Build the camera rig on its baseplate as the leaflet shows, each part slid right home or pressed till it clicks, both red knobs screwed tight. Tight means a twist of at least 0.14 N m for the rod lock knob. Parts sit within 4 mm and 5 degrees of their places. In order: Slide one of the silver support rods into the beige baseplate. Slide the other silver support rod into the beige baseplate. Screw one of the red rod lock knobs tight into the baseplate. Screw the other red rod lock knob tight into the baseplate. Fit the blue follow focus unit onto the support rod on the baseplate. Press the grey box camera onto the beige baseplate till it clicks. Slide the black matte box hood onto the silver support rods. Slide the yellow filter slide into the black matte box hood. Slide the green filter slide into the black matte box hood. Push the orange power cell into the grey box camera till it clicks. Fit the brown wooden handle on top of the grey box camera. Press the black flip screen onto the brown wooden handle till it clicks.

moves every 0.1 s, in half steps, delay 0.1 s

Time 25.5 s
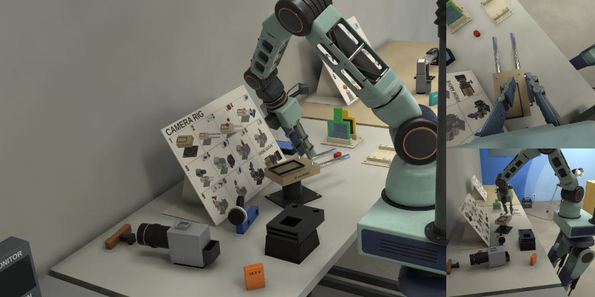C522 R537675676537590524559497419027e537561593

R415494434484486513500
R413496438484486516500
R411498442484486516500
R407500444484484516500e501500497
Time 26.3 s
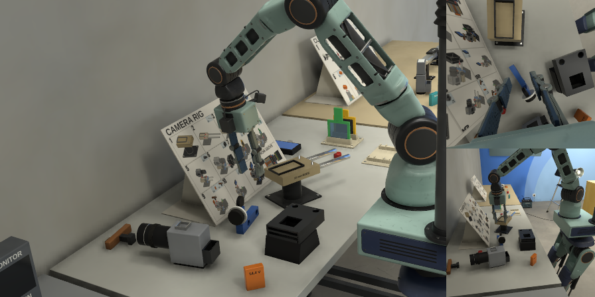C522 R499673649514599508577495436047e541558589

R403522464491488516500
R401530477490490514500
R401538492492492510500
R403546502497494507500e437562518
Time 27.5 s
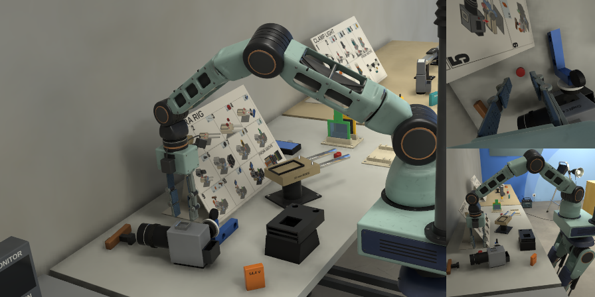C522 R455697642500600499584500446047e517584598

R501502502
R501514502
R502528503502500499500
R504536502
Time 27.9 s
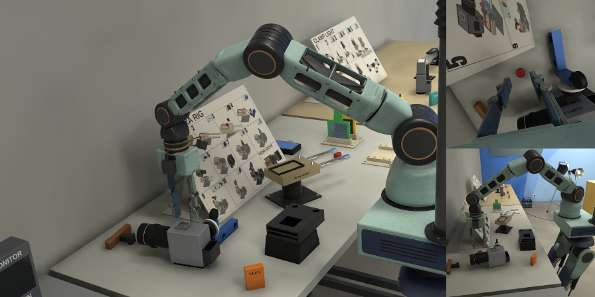C522 R455699642500600500584500446047e517584598

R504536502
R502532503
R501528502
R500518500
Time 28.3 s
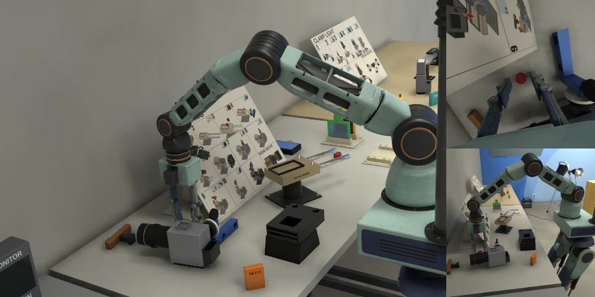C522 R456706643500600500584500446047e515588599

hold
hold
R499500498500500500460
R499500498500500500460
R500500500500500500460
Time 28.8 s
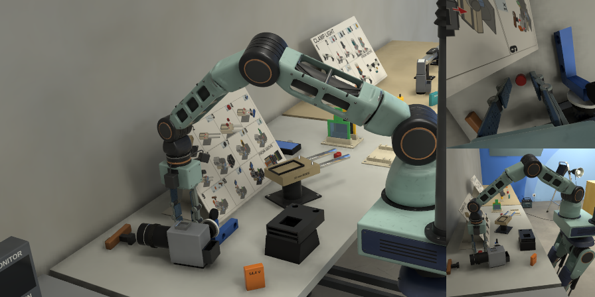C522 R456708643500600500584500446047e514589599

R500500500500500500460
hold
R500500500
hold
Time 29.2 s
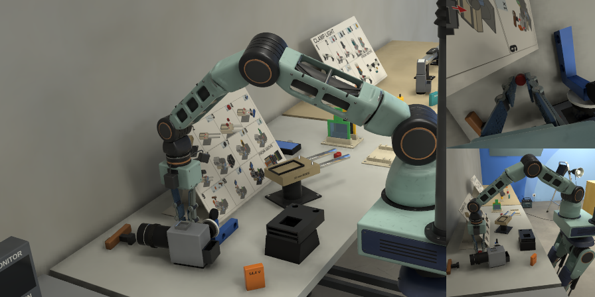C522 R456708643500600500584500446024e514589599

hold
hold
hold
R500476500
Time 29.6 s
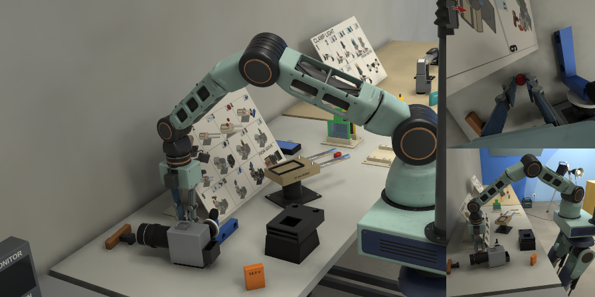C522 R456708643500600500584500446023e514589599

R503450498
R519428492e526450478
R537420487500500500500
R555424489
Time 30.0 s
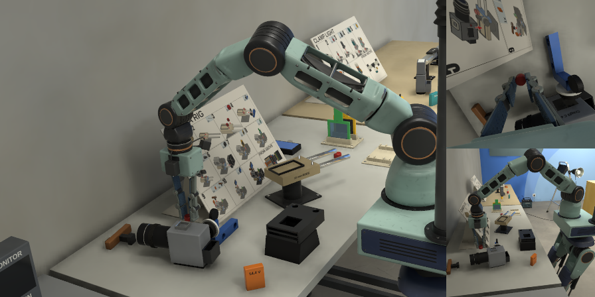C522 R458696642500600500584501446023e518582597

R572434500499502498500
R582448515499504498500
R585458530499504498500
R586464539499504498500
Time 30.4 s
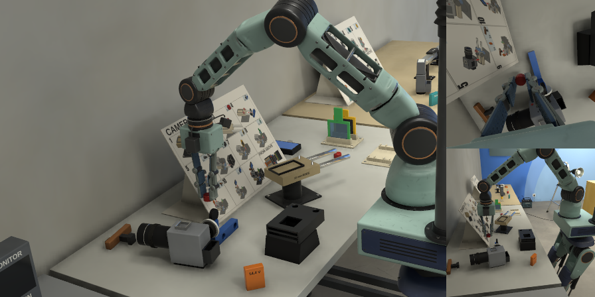C522 R474683643499600501583501444023e530567594

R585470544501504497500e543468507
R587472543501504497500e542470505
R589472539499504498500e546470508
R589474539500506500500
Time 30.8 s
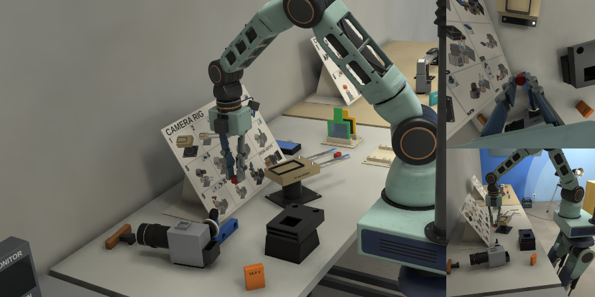C522 R491677651500600501582501442023e541559596

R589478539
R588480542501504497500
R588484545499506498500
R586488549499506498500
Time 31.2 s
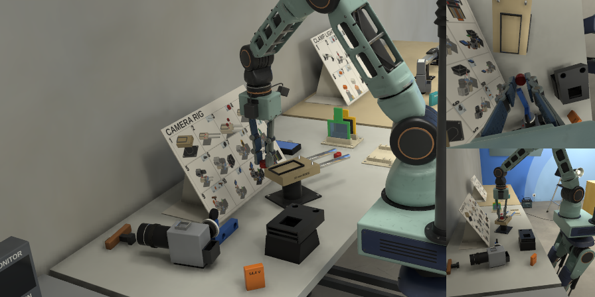C522 R513671662499600501579501439023e552553598

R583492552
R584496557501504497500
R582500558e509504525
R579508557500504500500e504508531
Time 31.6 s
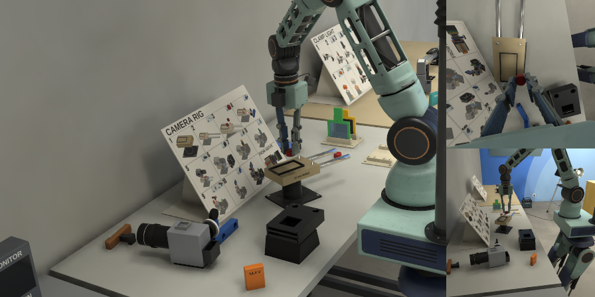C522 R532669673500600500577500436023e558551604

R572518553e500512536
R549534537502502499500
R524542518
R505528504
